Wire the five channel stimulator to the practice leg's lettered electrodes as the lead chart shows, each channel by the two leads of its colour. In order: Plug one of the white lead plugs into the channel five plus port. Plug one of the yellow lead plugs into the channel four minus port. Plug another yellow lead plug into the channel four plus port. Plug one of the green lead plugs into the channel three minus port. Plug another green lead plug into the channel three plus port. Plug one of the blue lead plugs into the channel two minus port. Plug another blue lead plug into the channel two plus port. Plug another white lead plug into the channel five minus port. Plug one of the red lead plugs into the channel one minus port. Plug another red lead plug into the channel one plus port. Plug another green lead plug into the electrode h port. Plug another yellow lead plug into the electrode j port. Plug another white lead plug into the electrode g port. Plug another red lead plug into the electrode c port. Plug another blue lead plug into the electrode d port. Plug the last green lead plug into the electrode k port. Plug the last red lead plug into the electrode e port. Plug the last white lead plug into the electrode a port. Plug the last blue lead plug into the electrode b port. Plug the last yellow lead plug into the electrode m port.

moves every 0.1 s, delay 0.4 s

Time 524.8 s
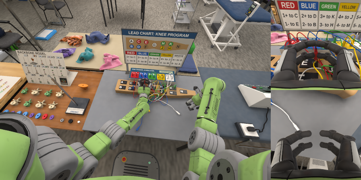C555 R603676335500600501598500521019t519482630i518517631m482518631r482482631e567615266 L520671394512500599599500488000t519505630i518495632m482491629r482510629e474630278

L497500503
L496501506
L498501508
L502501507
L505501504
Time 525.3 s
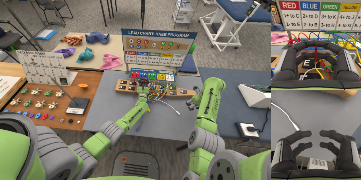C555 R603676335500600501598500521019t519482630i518517631m482518631r482482631e567615266 L519671394512500599599500488000t519505630i518495632m482491629r482510629e473630278

L507500500
L508499498
L507499497
L505499493
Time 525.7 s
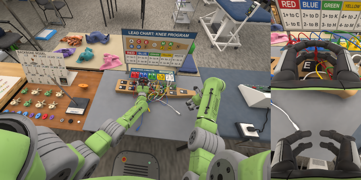C555 R603676335500600501598500521019t519482630i518517631m482518631r482482631e567615266 L519672397512500599599500488000t519505630i518495632m482491629r482510629e475630281

L501500489
L498499486
L497498486e495501490
Re500500501 L496499485e495500490
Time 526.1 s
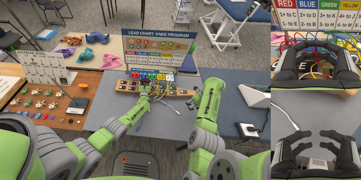C555 R603676335500600501598500521019t519482630i518517631m482518631r482482631e567615266 L522672397512500599599500488000t519505630i518495632m482491629r482510629e477630282

L495499485
L495500486
L495500486
L496499486
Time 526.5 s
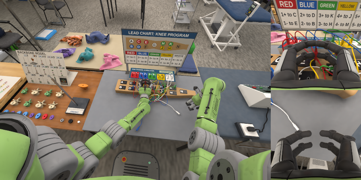C555 R603676335500600501598500521019t519482630i518517631m482518631r482482631e567615266 L522672392512501599599500488000t519505630i518495632m482491629r482510629e475630278

L496498487
L497498492
L498498497
L497494503
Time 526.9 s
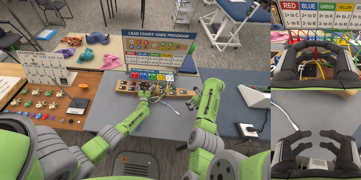C555 R603677335500600501598500521019t519482630i518517631m482518631r482482631e567616266 L520673386512501599599500488000t519505630i518495631m482491629r482510629e472632273

L495490508
L494492514
L494497518
L496501518
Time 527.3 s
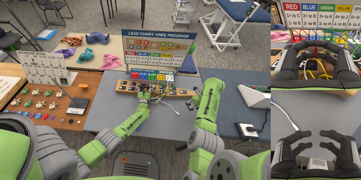C555 R603677335500600501598500521019t519482630i518517631m482518631r482482631e567616266 L520673383512500599599500488000t519505630i518495631m482491629r482510629e471632270

L499503515
L501503510
L503501506
L502500503
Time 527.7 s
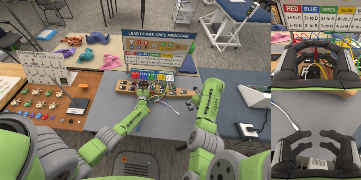C555 R603677335500600501598500521019t519482630i518517631m482518631r482482631e567616266 L518670389512500599599500488000t519505630i518495631m482491629r482510629e471631273

hold
hold
hold
L495499503
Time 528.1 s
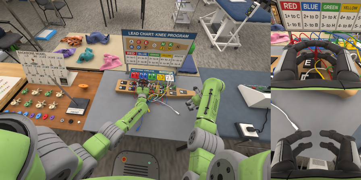C555 R603677335500600501598500521019t519482630i518517631m482518631r482482631e567616266 L518672394511500599599500489000t519505630i518495631m482491629r482510629e473631277

L492498507
L491496509
L492495507
L495492502
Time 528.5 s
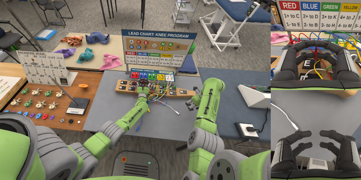C555 R603677335500600501598500521019t519482630i518517631m482518631r482482631e567616266 L518672394512500599599500488000t519505630i518495631m482491629r482510629e474631278

L499490498
L504491494
L507496491
L508500490
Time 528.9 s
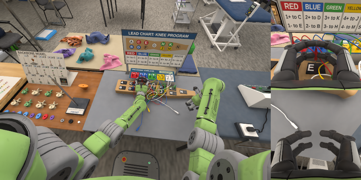C555 R603677335500600501598500521019t519482630i518517631m482518631r482482631e567616266 L515670398512500599599500488000t519505630i518495631m482491629r482510629e473631279

L507503491
L504504494
L501504497
hold
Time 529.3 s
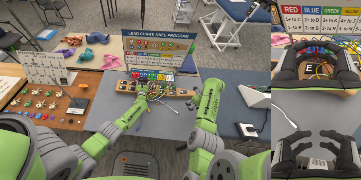C555 R603677335500600501598500521019t519482630i518517631m482518631r482482631e567616266 L518668395512500599599500488000t519505630i518495631m482491629r482510629e472630277

Li500528475
hold
hold
L503499495
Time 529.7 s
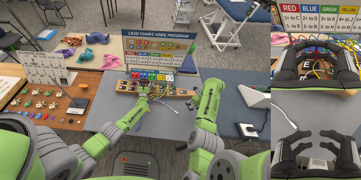C555 R603677335500600501598500521019t519482630i518517631m482518631r482482631e567616266 L519670393512500599599500488000t519505630i518495631m482491629r482510629e473630277

L506499490
L505503490
L502506494
L499506498
L497504501
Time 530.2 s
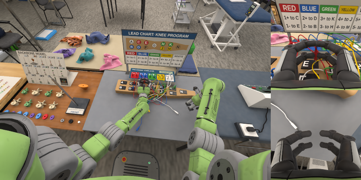C555 R603677335500600501598500521019t519482630i518517631m482518631r482482631e567616266 L520670392512500599599500488000t519505630i518495631m482491629r482510629e473630276

L495501505
L493500508
L492499510
L491499510
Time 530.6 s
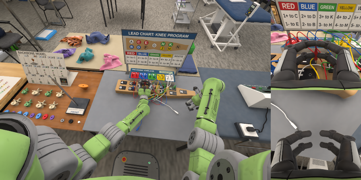C555 R603677335500600501598500521019t519482630i518517631m482518631r482482631e567616266 L521672391512500599599500488000t519505630i518495631m482491629r482510629e474631276

L491499510
L492499510
L493499509
L493499508
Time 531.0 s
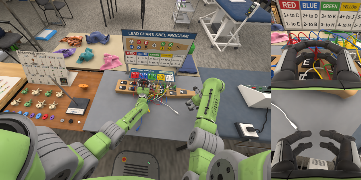C555 R603677335500600501598500521019t519482630i518517631m482518631r482482631e567616266 L519672394512500599599500488000t519505630i518495631m482491629r482510629e474631278

L494499506
L496499505
L498499502
L499499499
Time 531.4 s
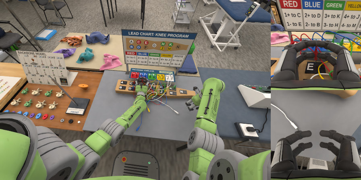C555 R603677335500600501598500521019t519482630i518517631m482518631r482482631e567616266 L516673399512500599599500488000t519505630i518495631m482491629r482510629e473631281

L503498493
L507497487
L509497483
L509497484
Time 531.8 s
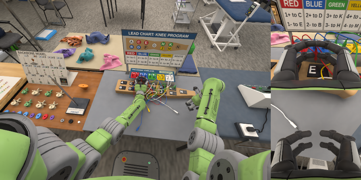C555 R603677335500600501598500521019t519482630i518517631m482518631r482482631e567616266 L514672401511500599599500489000t519505630i518495631m482491629r482510629e473631282

L506495489
L502495496
L500496499
hold
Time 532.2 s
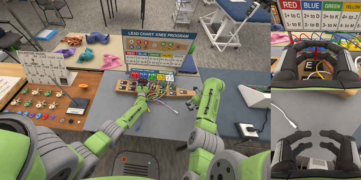C555 R603677335500600501598500521019t519482630i518517631m482518631r482482631e567616266 L518672395512501599599500488000t519505630i518495631m482491629r482510629e473631279

hold
hold
L504499495
L509500491
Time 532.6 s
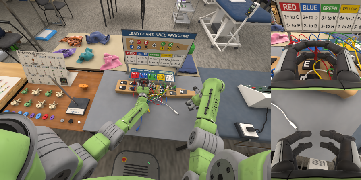C555 R603677335500600501598500521019t519482630i518517631m482518631r482482631e567616266 L519670394512500599599500488000t519505630i518495631m482491629r482510629e473631277

L507502491
L503504494
L499505496
L496504496
L492502493
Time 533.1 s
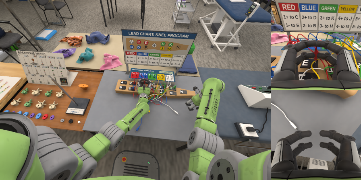C555 R603677335500600501598500521019t519482630i518517631m482518631r482482631e567616266 L521671392512500599599500488000t519505630i518495631m482491629r482510629e474631276

L488500490
L486499487
L487498486
L489499485
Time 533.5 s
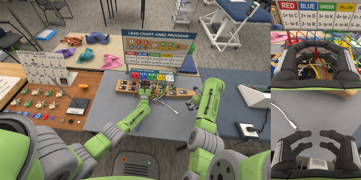C555 R603677335500600501598500521019t519482630i518517631m482518631r482482631e567616266 L521673390512500599599500488000t519505630i518495631m482491629r482510629e474631276

L490499485
L492499483
L493499481
L493500481
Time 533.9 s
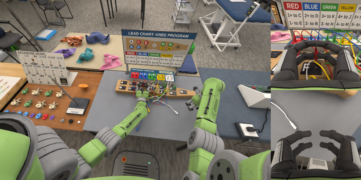C555 R603677335500600501598500521019t519482630i518517631m482518631r482482631e567616266 L516673386512501599599500488000t519505630i518495631m482491629r482510629e469633270

L493501482
L493502483
L493503483
L495503487
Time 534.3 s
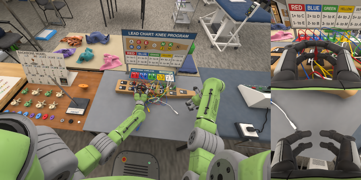C555 R603677335500600501598500521019t519482630i518517631m482518631r482482631e567616266 L513673379512501599599500488000t519505630i518495631m482491629r482510629e465633264

L497500493
L500492499
L503486504
L507480508
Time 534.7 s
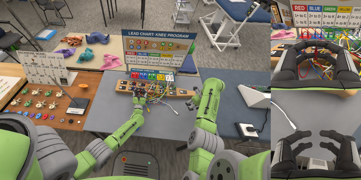C555 R603677335500600501598500521019t519482630i518517631m482518631r482482631e567616266 L511674372512501599599500488000t519505630i518495631m482491629r482510629e461634258

L509479512
L512483520
L512489528
Re500501501 L511498533e520493530
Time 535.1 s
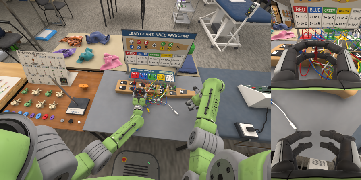C555 R603677335500600501598500521019t519482630i518517631m482518631r482482631e567616266 L511671371512500599599500488000t519505630i518495631m482491629r482510629e460633257

L508503533
L505508529
L502510523
L501509514
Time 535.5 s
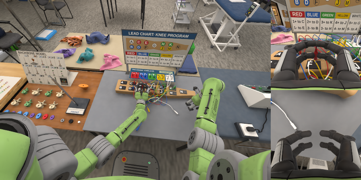C555 R603677335500600501598500521019t519482630i518517631m482518631r482482631e567616267 L516665380512500599599500488000t519505630i518495631m482491629r482510629e465631263

L500507507
L499504502
hold
hold
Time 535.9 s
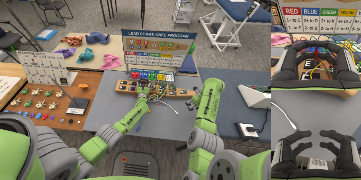C555 R603677335500600501598500521019t519482630i518517631m482518631r482482631e566616266 L518668392511500599599500489000t519505630i518495631m482491629r482510629e472630275

L499500500
L499501500
L498503500
L498504499
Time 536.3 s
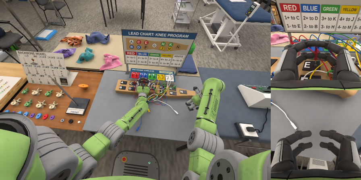C555 R603677335500600501598500521019t519482630i518517631m482518631r482482631e567616266 L518670394512500599599500488000t519505630i518495631m482491629r482510629e473630277

L499504499
L499503499
L499502499
L499502499
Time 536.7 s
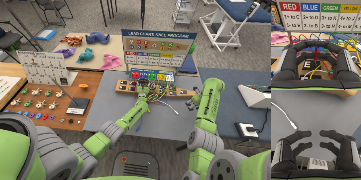C555 R603677335500600501598500521019t519482630i518517631m482518631r482482631e567616266 L518671395512500599599500488000t519505630i518495631m482491629r482510629e473630278

L499501499
L499501499
L499501499
L499501499
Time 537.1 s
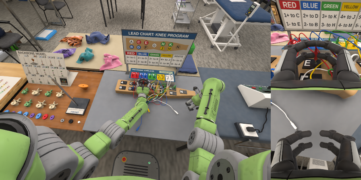C555 R603677335500600501598500521019t519482630i518517631m482518631r482482631e567616266 L518673395512500599599500488000t519505630i518495631m482491629r482510629e474631278

L499501499
L499501499
L499501499
L499502499
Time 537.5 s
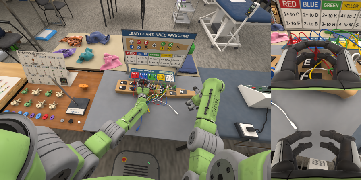C555 R603677335500600501598500521019t519482630i518517631m482518631r482482631e567616266 L518673395512500599599500488000t519505630i518495631m482491629r482510629e474631279

L499503499
hold
L499504498
hold
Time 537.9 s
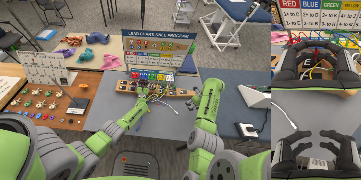C555 R603677335500600501598500521019t519482630i518517631m482518631r482482631e567616266 L518674395512500599599500488000t519505630i518495631m482491629r482510629e474631279

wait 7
L498505498
L499504498
L499503497
L499501498
L497499498
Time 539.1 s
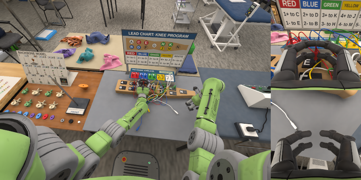C555 R603677335500600501598500521019t519482630i518517631m482518631r482482631e567616267 L518674395512500599599500488000t519505630i518496631m482491629r482510629e474631280

L498499498501500500500
L499500499501500499500
L499502499502500499500
L499504499502500498500
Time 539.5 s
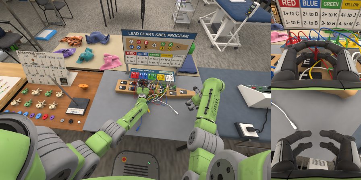C555 R603677335500600501598500521019t519482630i518517631m482518631r482482631e567616266 L518674395512500599599500488000t519505630i518495631m482491629r482510629e474631279

L499505499502500498500
L499506499
L499506499501500499500
L499505499
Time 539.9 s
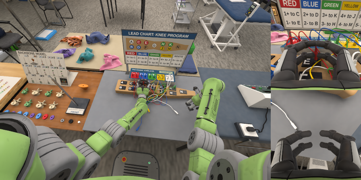C555 R603677335500600501598500521019t519482630i518517631m482518631r482482631e567616266 L518674395511498599599499489000t519505630i518495631m482491629r482510629e475632280

L499506498
L499506498499499500500
L499507498
L498507498498500501500
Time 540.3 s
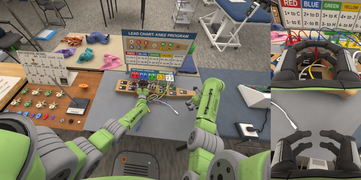C555 R603677335500600501598500521019t519482630i518517631m482518631r482482631e567616267 L518675395511496599599497489000t519505630i518496631m482491629r482510629e476633282

hold
L498508498497501501500
L498507498497501501500
L498507497497500501500
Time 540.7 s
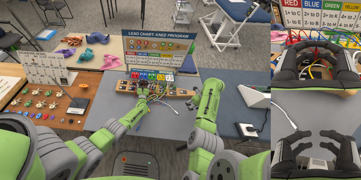C555 R603677335500600501598500521019t519482630i518517631m482518631r482482631e567616267 L519676395510496599599497489000t519505630i518496631m482491629r482510629e476632282

L498507497
L498507497498500501500
L498507497498500501500
L498508497498500500500
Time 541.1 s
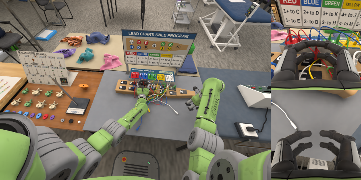C555 R603677335500600501598500521019t519482630i518517631m482518631r482482631e567616267 L518676396511500599599497489000t519505630i518495631m482491629r482510629e475632281

L499500500500500500500
L499499500
L499500500501500500500
hold
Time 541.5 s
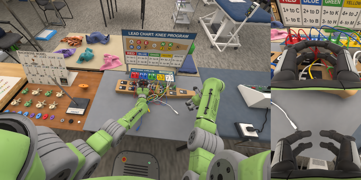C555 R603677335500600501598500521019t519482630i518517631m482518631r482482631e567616267 L518676395511502599599498489000t519505630i518495631m482491629r482510629e475631281

hold
L500500499501500501500
L500500499502501502500
L500503498502501502500
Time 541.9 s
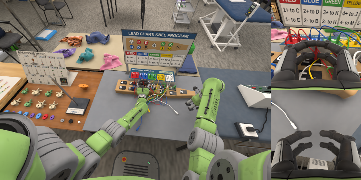C555 R603677335500600501598500521019t519482630i518517631m482518631r482482631e567616266 L518676395511502599599498489000t519505630i518495631m482491629r482510629e475631280

L499506497
L498509497
L498512497
L498514497
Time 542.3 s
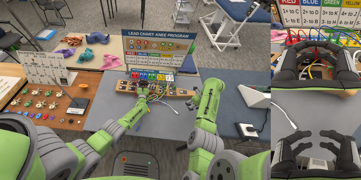C555 R603677335500600501598500521019t519482630i518517631m482518631r482482631e567616266 L518676395512501599599499488000t519505630i518495631m482491629r482510629e475632280

L497515496
hold
L498512497
L498508498
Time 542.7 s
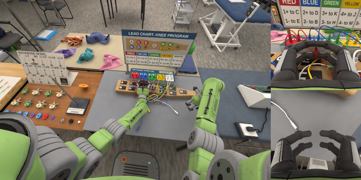C555 R603677335500600501598500521019t519482630i518517631m482518631r482482631e567617267 L519677396512499599599499488000t519505630i518495631m482491629r482510629e476632282

L499503498
L499501499
L499500499
L499499499
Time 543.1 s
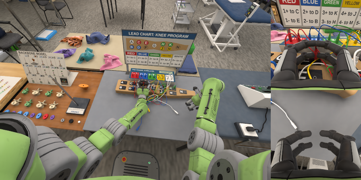C555 R603677335500600501598500521019t519482630i518517631m482518631r482482631e567617268 L519677396512499599599499488000t519505630i518495631m482491629r482510629e476632283

hold
hold
Lt499483486r500474481
Lt499489491i500520483m500519487r500480487
